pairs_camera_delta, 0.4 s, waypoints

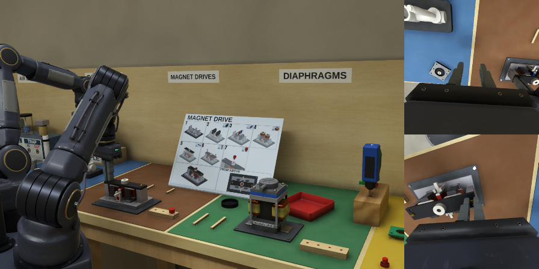R -332 151 1404, 4 98 20, -76 -10 65, 8. L -451 28 1560, 4 98 20, 85 7 -51, 35. Base. Camera 499, -4 -98 -20

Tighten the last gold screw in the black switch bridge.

R: position x=+0 y=+0 z=-1 rotation rx=+1.7 ry=+48.3 rz=+9.8 grip=-3 | L: position x=+0 y=+0 z=-1 | base forward=+0 left=+0 turn_left=+0.0
